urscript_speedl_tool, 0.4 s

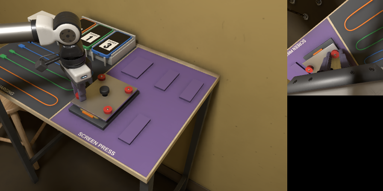R -179 570 597, 0 100 0, -59 0 81, 25. Base. Camera 1471, 2 69 72, 100 -3 0

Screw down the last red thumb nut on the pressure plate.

speedl(in_tool([0.000, -0.001, 0.000, 0.00, 0.00, 0.17]), a=5)
rq_move(163)
set_base([0.000, 0.000, 0.000])
